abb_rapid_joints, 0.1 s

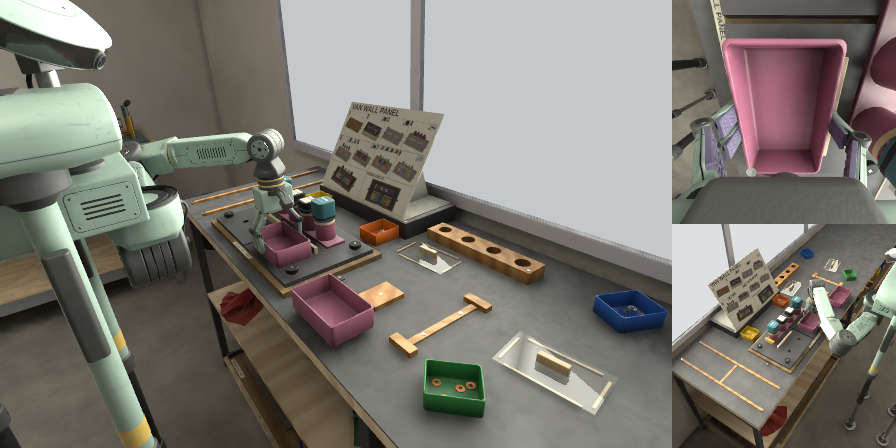R joints -90 102 72 135 69 94 43, 524 106 58, 0 0 -100, 100 -1 0, 97. Torso joints 583. Base. Camera 163 -751 514, 48 77 -42, 83 -55 -7
MoveAbsJ [-90.0,101.8,71.7,135.3,68.8,94.0,42.9], vmax, fine, tool0;
g_MoveTo 97.4;
Set_torso [582.8];
Set_base [0.0,0.0,0.0];

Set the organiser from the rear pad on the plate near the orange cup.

g_MoveTo 107.6;
